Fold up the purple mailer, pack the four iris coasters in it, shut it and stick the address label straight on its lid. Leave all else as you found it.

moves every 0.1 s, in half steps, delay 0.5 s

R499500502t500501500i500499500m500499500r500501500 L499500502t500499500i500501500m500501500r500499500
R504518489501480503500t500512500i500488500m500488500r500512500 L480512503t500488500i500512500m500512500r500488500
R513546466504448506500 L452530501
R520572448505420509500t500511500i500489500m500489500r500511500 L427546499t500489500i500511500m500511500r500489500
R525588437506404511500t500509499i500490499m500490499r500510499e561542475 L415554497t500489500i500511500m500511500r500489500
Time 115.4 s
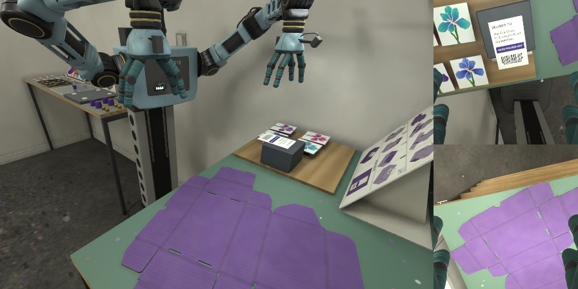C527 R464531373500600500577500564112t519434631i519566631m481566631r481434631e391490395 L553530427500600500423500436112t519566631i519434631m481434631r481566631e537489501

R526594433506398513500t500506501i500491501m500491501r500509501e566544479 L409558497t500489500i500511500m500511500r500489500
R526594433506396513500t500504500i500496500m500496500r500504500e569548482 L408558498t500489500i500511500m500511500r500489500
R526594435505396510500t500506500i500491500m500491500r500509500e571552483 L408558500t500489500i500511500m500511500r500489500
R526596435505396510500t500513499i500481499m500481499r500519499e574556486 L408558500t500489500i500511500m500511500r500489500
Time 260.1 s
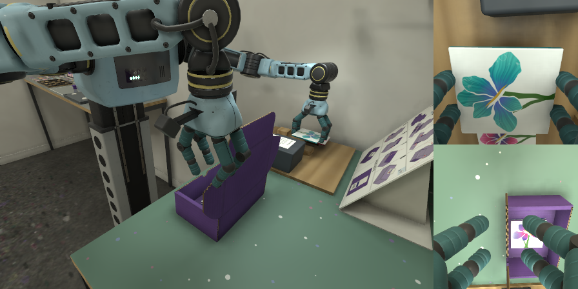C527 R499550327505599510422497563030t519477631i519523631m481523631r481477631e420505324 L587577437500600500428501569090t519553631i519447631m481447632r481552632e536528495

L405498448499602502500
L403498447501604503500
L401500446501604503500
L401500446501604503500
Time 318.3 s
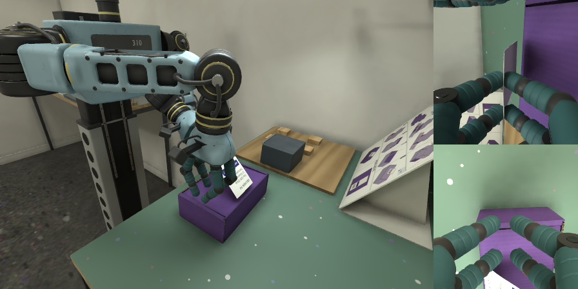C527 R496567335493600504420492559008t519488631i519512631m481512631r481489630e423512341 L501565365570550449460587529000t518504630i519492630m481492630r481504630e471573460

R581522583496500494500 L488536515506500507500
R579526584496500494500 L486534514505500509500
R567534576495500491500 L487532512507500509500
R545544561495500491500e536516551 L488530508507500509500
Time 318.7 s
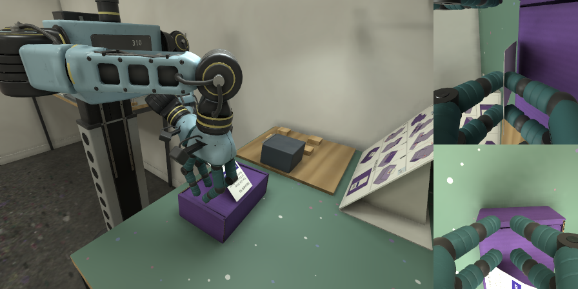C527 R498568337494600504420493560008t519488631i519512631m481512631r481489630e425512343 L501568365570550449459586529000t518504630i519492630m481492630r481504630e470574462

R521554538495500491500 L491526507507500509500
R505556521494498493500 L494520504505500509500
R496546509
R496534505 L497504501
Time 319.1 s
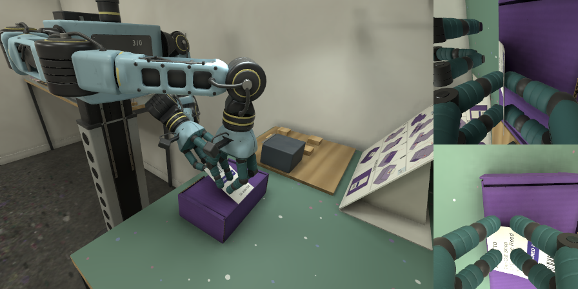C527 R511573350496600502420495560008t519488631i519512631m481512631r481489630e436515355 L499574367567555451456584532000t518504630i519492630m481492630r481504630e468575464

R497528503
R497530503
Rm500501500r500499501
hold
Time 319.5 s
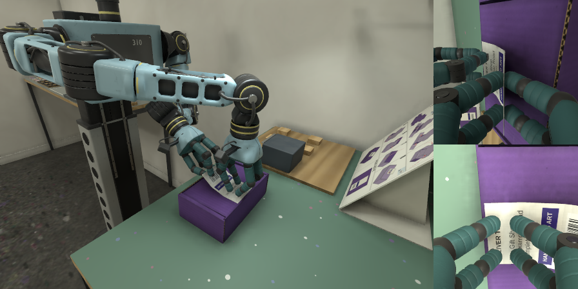C527 R514581355499600499419500559008t519488631i519512631m481512631r481489630e438518358 L498578367565560453452580535000t518504630i519492630m481492630r481504630e467575464

Rt500501500i500497499m500497499r500501500
Rt500504499i500492497m500492498r500506498
Rt500506498i500489496m500489496r500509497
Rt500506498i500489496m500489496r500510497 Lt500495498i500509496m500510495r500492496
